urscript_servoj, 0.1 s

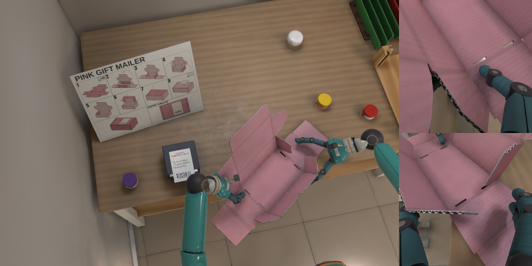R joints 35 40 -12 79 99 -76 16, 514 -180 844, 13 85 -50, 99 -15 1, 126, tips 0 -80 143, 12 78 145, -12 78 144. L joints 50 27 -19 75 77 -90 21, 512 79 836, -10 -66 -75, -99 16 0, 40, tips 0 30 145, 12 -28 146, -12 -27 146. Torso joints 471. Base. Camera 308 310 2146, 32 -12 -94, -35 -94 0
servoj([0.6187, 0.6940, -0.2017, 1.3719, 1.7266, -1.3191, 0.2780]) # right
rq_move(0) # right
set_thumb([0.000, -0.080, 0.143]) # right
set_index([0.012, 0.078, 0.145]) # right
set_middle([-0.012, 0.078, 0.144]) # right
servoj([0.8798, 0.4748, -0.3301, 1.3155, 1.3416, -1.5742, 0.3621]) # left
rq_move(174) # left
set_thumb([0.000, 0.030, 0.145]) # left
set_index([0.012, -0.028, 0.146]) # left
set_middle([-0.012, -0.027, 0.146]) # left
set_torso([0.471])
set_base([0.000, 0.000, 0.0000])

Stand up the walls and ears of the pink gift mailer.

servoj([0.6186, 0.6941, -0.2022, 1.3723, 1.7262, -1.3190, 0.2791]) # right
set_index([0.012, 0.079, 0.144]) # right
servoj([0.8833, 0.4734, -0.3321, 1.3114, 1.3412, -1.5763, 0.3605]) # left
rq_move(185) # left
set_thumb([0.000, 0.028, 0.144]) # left
set_index([0.012, -0.023, 0.146]) # left
set_middle([-0.012, -0.024, 0.146]) # left
set_base([0.000, 0.000, 0.0004])
